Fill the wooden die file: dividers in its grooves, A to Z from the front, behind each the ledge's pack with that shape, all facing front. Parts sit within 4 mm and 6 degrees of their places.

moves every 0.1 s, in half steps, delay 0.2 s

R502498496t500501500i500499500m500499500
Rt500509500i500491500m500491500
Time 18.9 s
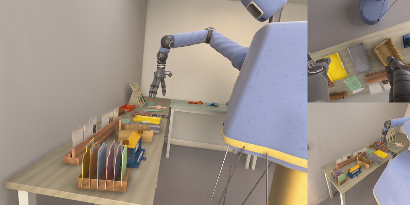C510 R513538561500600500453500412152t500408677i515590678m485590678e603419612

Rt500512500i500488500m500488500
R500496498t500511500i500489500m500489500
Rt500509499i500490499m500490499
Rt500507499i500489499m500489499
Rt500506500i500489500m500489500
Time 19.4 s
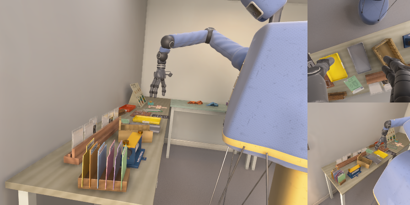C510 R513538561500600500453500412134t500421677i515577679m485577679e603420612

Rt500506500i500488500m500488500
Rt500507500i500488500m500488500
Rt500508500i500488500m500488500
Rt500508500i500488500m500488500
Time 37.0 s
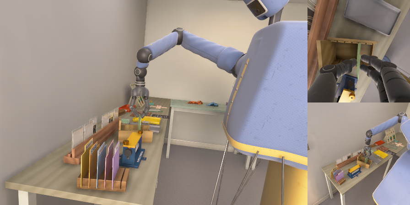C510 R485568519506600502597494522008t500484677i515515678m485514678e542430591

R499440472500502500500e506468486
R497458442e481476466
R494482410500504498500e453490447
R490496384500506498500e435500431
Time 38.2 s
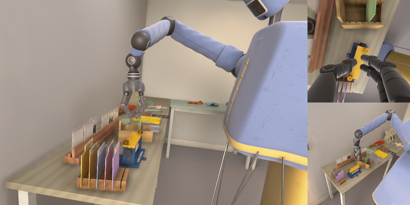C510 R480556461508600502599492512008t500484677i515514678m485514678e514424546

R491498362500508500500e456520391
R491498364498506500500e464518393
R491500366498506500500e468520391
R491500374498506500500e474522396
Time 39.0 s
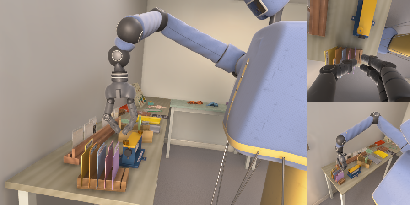C510 R476557406510600501600490502008t500484677i515514678m485514678e500431501

R502510494
R502500500500500502500
R502498500
hold
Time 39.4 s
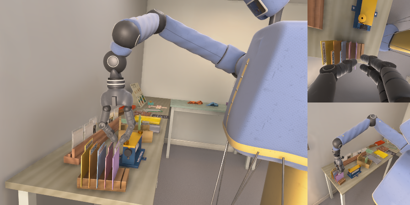C510 R475562401510600500599490501007t500484677i515514678m485514678e499434498

hold
hold
hold
hold
R502498500
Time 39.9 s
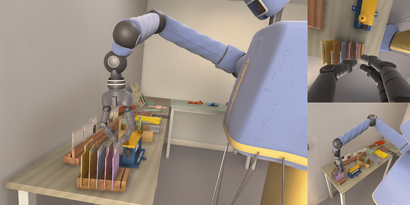C510 R475562402509600500600491501007t500484677i515514678m485514678e499434498

hold
R502498500
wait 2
R500508500500502500500
R498518500
R498522498
R500518498
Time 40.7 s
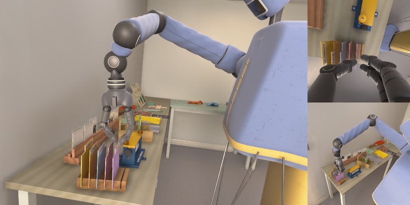C510 R475563402510600500600490501007t500484677i515514678m485514678e498436499

R502518498
R502516500
R502510500
hold
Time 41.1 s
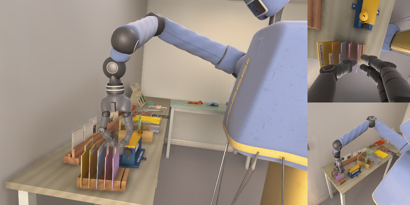C510 R475568402510600500600490501007t500484677i515514678m485514678e497439498

R502498498
hold
hold
Rt500498501
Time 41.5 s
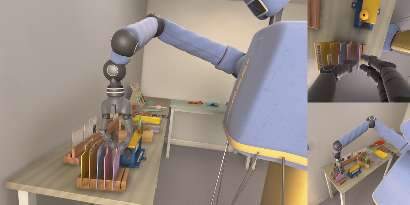C510 R475568402509600500600491501006t500485676i515514678m485514678e497439498

Rt500504501i500494500m500495500
Rt500504500
Rt500505500i500494500m500494500
Rt500503499i500498499m500498499
Rt500507497i500495498m500496498
Rt500511495i500492496m500493496
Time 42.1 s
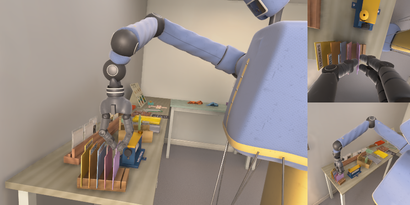C510 R475568402509600500600491501000t500488677i515510679m485510679e497439498

Rt500512494i500491496m500492496
Ri500490496m500491497
R502484500i500491496
R502458500m500491497
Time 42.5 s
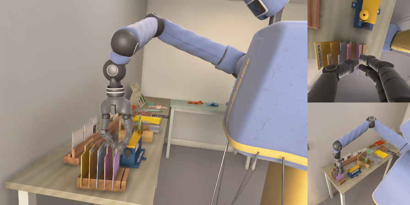C510 R475568402509600500600491501000t500490676i515509678m485509678e497439498

R502424498t500511495e518452506
R502394498e526434505
R504374498e532426507
R504370500e536426507
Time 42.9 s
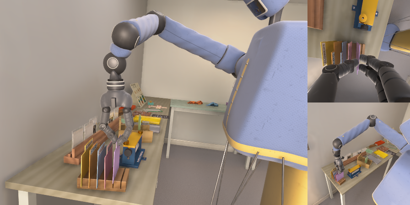C510 R475557402509600500600491501000t500490676i515509678m485509678e501430500

R502382506e534434509
R498398518e530444519
R495426544500498498500e527460541
R494462576498496498500e521478570
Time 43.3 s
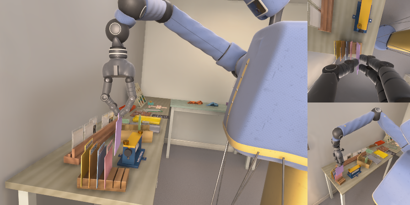C510 R475531403509600500600491501000t500490676i515509678m485509678e508414503

R490484604498494500500
R490494620498494500500
R491498626498494500500
R491498626498494500500e530498605
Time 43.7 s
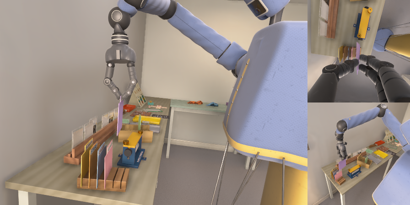C510 R473524424509600498599491504000t500490676i515509678m485509678e513411522

R488498624498494498500e534498599
R488498624498494498500e538500593
R488498624500494500500e540502589
R488498622500494500500e542502585
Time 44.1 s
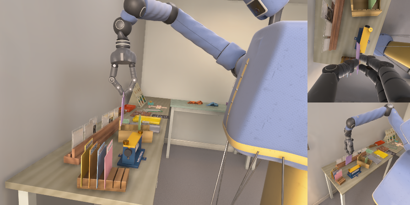C510 R470524449510599496599491509000t500490676i515509678m485509678e521410545

R488498622498494500500e544502579
R488498624498494500500
R488496624500494500500
R488496624500494500500
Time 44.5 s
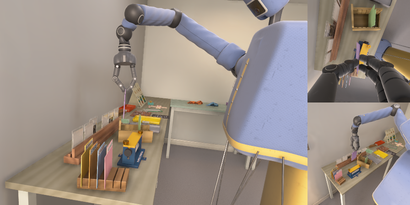C510 R467524476510599494599491513000t500490676i515509678m485509678e532411564

R488498620500494500500e543504557
R490498614500494498500e541502549
R492514596500496498500e527512539
R493542570500496500500e509528534
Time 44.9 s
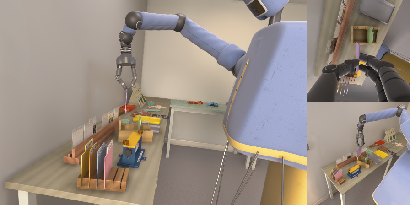C510 R465524503510599493598491518000t500490676i515509678m485509678e542412577

R495572542e491544526
R498596516e476556518
R500596500e472556513
R502578496e476546508
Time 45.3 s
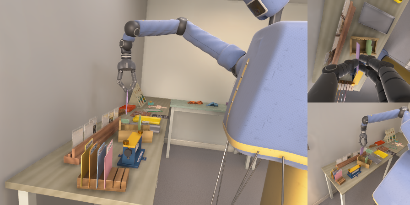C510 R463536518511599493597490520000t500490676i515509678m485509678e541420583

R502548496
R504522496
hold
R502498498
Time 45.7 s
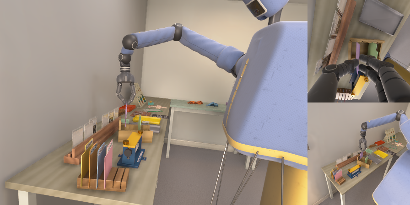C510 R463551517511599493597490520000t500490676i515509678m485509678e538426584

hold
hold
hold
hold
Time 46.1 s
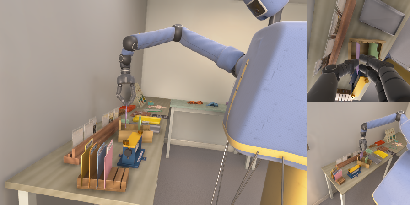C510 R463551518511599493597491520000t500490676i515509678m485509678e538426584

R502496496
R502494494
hold
hold
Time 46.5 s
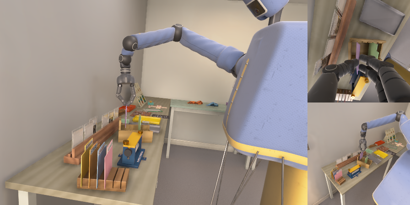C510 R463551517511599493597491520000t500490676i515509678m485509678e538426584

hold
R500500496500502500500
R500504496
R502508496
R502510498
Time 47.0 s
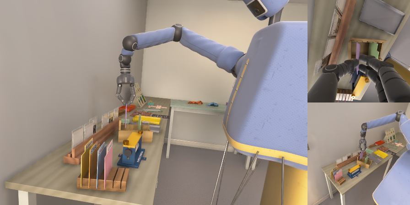C510 R463552517511599493598491520000t500490676i515509678m485509678e537427584

R500508502t500511496m500490496
R500506504
R502510502
R502516498
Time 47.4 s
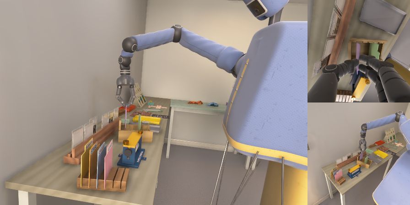C510 R463554518511599493598491519000t500489677i515509678m485509678e537428585

hold
hold
R502496498
hold
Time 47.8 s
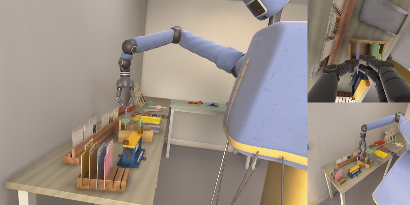C510 R463556518511599493598491520000t500490677i515509678m485509678e536430585

hold
hold
R502516490504500502500
R504534482510500502500
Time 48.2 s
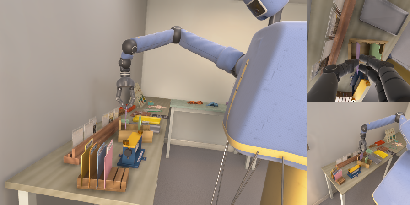C510 R463556518511599493598491520000t500490677i515509678m485509678e536430585

R504542480512500502500
R504538480510500504500e472514477
R506532486506500506500e486510490
R506520494502500508500
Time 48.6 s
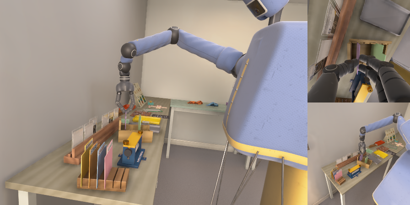C510 R463565515509600500598491519000t500490677i515509678m485509678e531432580

R504508500
hold
hold
Rt500495500i500504500m500504500
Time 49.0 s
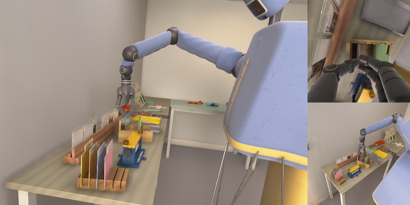C510 R464568514506600501598494519000t500490677i515509678m485509678e531433581

Rt500495499
hold
Rt500496500i500504500m500504500
Rt500498500i500502500m500502500
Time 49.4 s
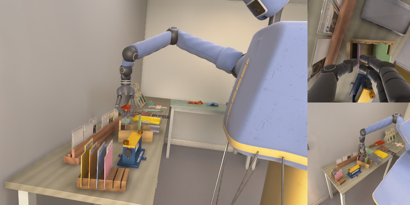C510 R464568514506600501598494519004t500485676i515512678m485512678e530433581

Rt500500501
hold
hold
hold
